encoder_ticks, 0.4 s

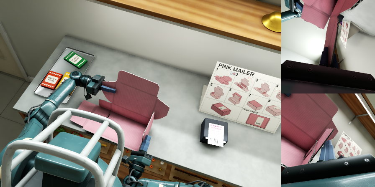R joints 39 37 -107 117 -68 -101 -130, 391 -124 130, 98 -3 18, -16 -58 80, 0. L joints 48 24 -39 45 137 -84 -82, 562 109 164, -2 -100 5, 95 -4 -30, 3. Torso joints 423. Base. Camera -66 -159 1186, 54 11 -84, 31 -95 7
2495,2468,830,3381,1269,901,572,0,2590,2316,1600,2557,3609,1087,1117,3,423,0,0,2048

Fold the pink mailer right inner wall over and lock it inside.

2486,2416,888,3301,1274,953,518,0,2588,2312,1597,2551,3604,1090,1110,1,422,0,0,2048
